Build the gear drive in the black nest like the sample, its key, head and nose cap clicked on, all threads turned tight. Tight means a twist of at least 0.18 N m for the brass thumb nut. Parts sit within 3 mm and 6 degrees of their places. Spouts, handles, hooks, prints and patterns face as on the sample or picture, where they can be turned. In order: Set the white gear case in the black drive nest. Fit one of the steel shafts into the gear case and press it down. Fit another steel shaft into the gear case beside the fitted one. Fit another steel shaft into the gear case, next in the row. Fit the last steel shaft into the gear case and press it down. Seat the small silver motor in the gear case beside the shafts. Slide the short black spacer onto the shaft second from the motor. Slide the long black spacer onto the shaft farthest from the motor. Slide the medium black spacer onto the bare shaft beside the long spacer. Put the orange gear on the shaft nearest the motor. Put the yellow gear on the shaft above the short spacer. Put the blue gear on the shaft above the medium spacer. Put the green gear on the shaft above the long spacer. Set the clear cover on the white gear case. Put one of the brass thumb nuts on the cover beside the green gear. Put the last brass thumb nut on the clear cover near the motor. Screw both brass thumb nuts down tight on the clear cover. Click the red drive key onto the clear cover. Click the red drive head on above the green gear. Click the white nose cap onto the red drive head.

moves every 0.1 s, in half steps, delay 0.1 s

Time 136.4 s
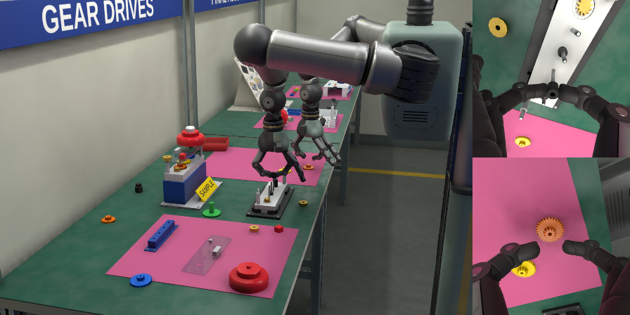C518 R565650697501600500582499443023t500478629i523603629m500520631r477600631e610544742 L528641629503600499400503496008t500515629i523418643m500489631r477418643e513536565

L502504498
hold
hold
hold
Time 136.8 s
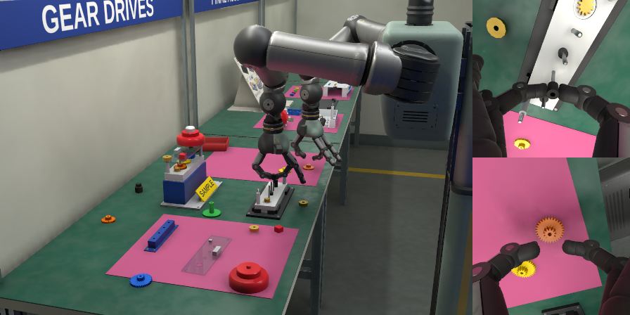C518 R565650697501600500582499443023t500478629i523603629m500520631r477600631e610544742 L528641629503600499400503496008t500515629i523418643m500489631r477418643e513537565

L502508498
L502516498
L502520498
L500520498500500500500
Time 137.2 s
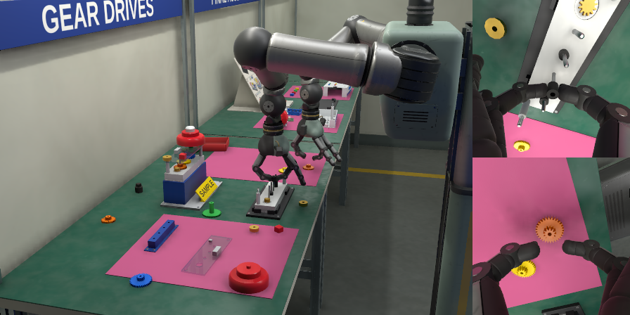C518 R565650697501600500582499443023t500478629i523603629m500520631r477600631e610544742 L528644629503600499400503496008t500515629i523418643m500490631r477418643e513539566

L500520498
L502520498
L502520498
L502518498
